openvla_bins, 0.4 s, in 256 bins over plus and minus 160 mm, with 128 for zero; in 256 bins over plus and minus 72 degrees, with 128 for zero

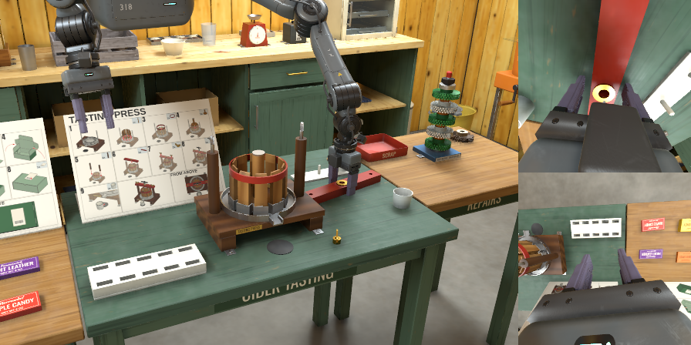R -353 -102 1138, 17 98 13, -85 21 -48, 47. L 255 42 1614, -1 90 43, -58 -35 74, 70. Base. Camera 1518, 1 -91 -42

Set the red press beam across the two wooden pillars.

128 128 128 128 128 128 128 128 128 128 128 128 128 81 128 128 128
